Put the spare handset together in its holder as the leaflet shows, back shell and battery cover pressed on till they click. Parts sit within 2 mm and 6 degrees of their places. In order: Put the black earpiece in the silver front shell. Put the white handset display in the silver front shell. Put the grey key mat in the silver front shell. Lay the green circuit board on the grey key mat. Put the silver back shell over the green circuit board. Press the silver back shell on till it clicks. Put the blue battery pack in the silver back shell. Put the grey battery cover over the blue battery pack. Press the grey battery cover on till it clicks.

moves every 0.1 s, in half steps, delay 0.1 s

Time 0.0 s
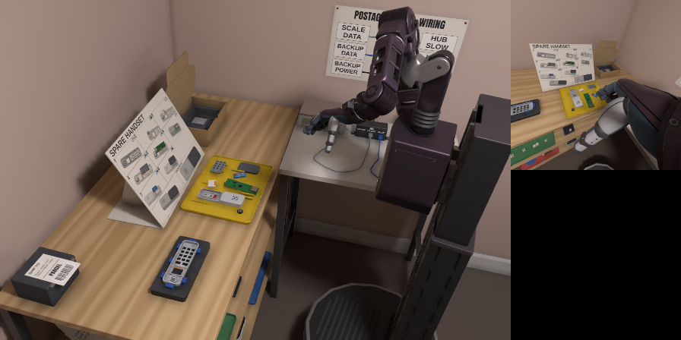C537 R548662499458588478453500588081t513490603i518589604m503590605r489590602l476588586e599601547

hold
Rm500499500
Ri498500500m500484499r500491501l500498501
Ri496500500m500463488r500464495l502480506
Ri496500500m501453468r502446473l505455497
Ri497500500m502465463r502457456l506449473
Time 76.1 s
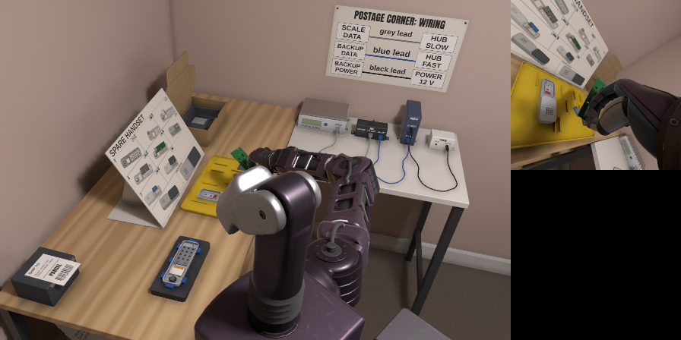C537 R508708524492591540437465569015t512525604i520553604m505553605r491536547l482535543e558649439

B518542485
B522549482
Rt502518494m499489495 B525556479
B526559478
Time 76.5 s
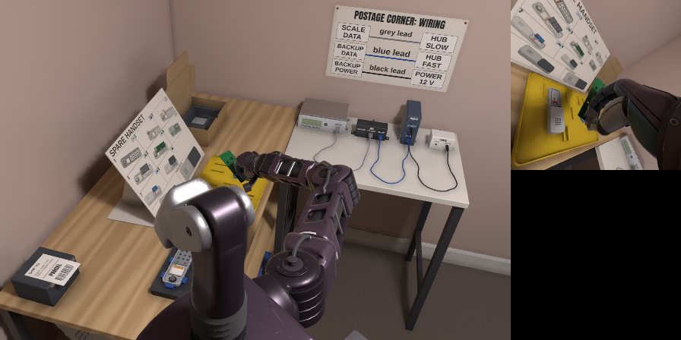C537 R495708515495591540441465573015t512525604i520553604m505553605r491536547l482535543e544649429

B527561478
B527560478
B526557478
B523552480
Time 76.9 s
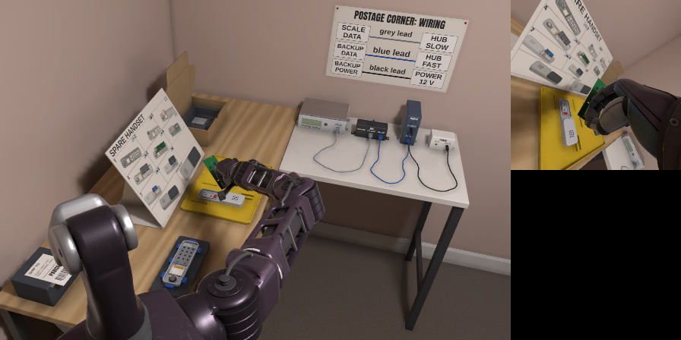C537 R481708507498591541446465576015t513525604i520553604m505552605r491536547l482535543e524649418

B520546483
B516538486
B512528490
B507516494
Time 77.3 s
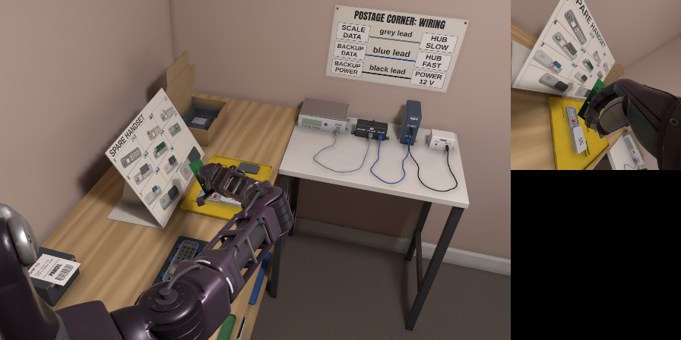C537 R472708502500591541449465578015t513525604i520553604m505552605r491536547l482535543e511649411

B503506498
hold
hold
hold
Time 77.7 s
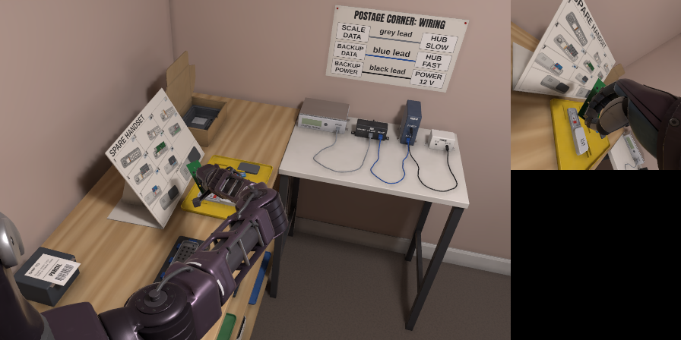C537 R473708503499591541449465579015t513525604i520553604m505552605r491536547l482535543e510649411

hold
hold
hold
hold
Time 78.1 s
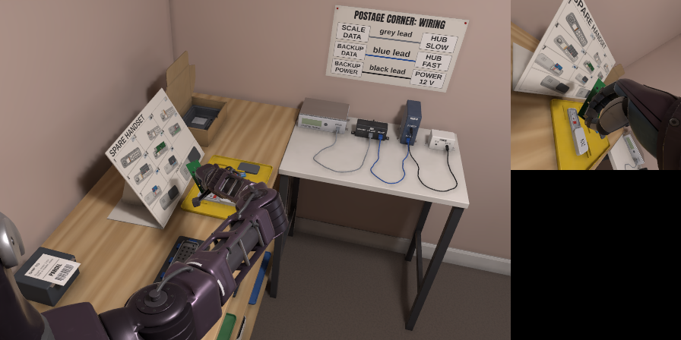C537 R472708502500591541449465578015t513525604i520553604m505552605r491536547l482535543e510649411

R499466482501508504500
R499434465500518508500
R497416447501526512500
R492426436500532515500
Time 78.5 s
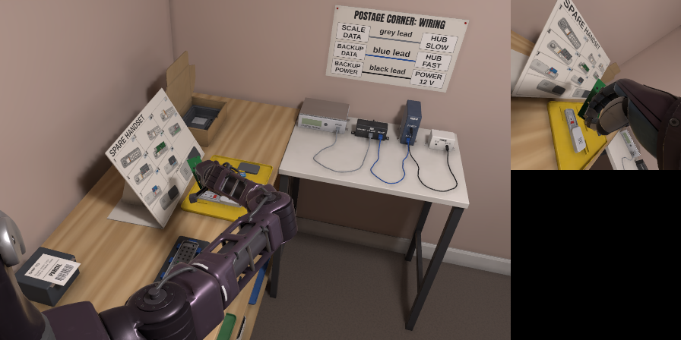C537 R472699497499591541459463583015t513525604i520553604m505552605r491536547l482535543e518648406

R482456430500534516500
R476484428498536517500
R471512427496536517500
R470528423494536518500
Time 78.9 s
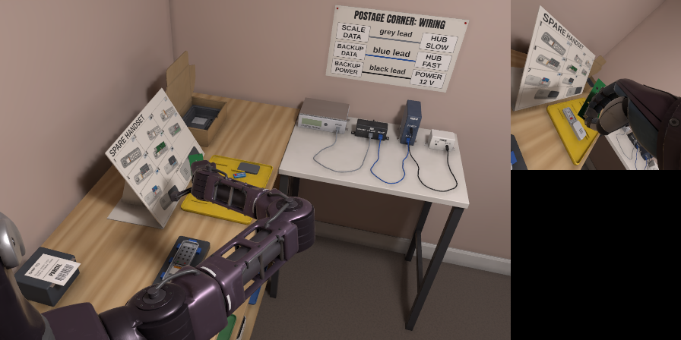C537 R469693484499591540484460590015t513525604i520553604m505552605r491536547l482535543e523647402

R469544417492534517500
R468556415489534515500i498492498
R469572417483532513500e475520517
R470582423475528508500
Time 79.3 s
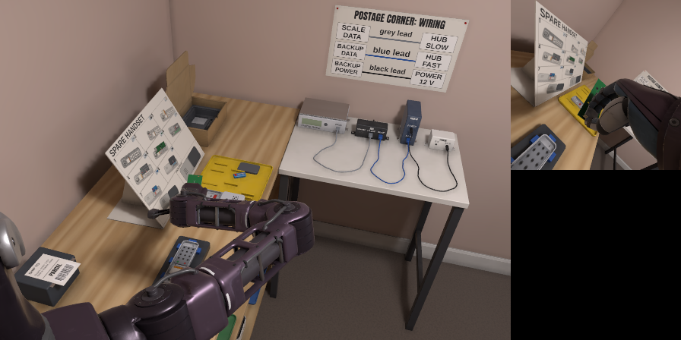C537 R462705467497594534511467594015t513525604i519553605m504552605r491536547l482535543e521650403

R471588435468522504500
R474588447463516501500
R477588458463512499500
R479584464465510499500
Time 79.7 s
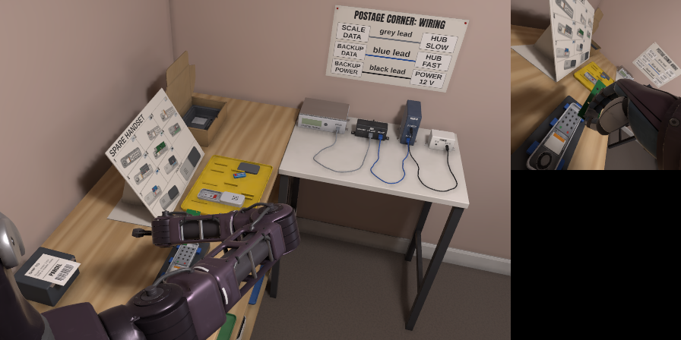C537 R458720457498599514521486597015t513525604i519553605m504552605r491536547l482535543e514656407

R483574473472506497500
R489560482481504499500t501517494i499492497
R496544491
R499528496496500499500
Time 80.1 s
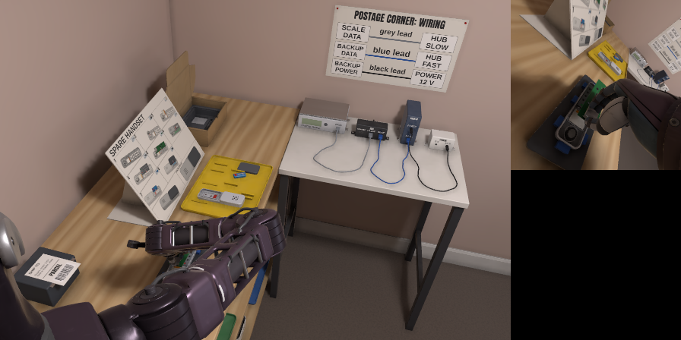C537 R456733453499600500524500597015t513525604i519553605m504552605r491536547l482535543e509661409

R498514499
hold
hold
hold
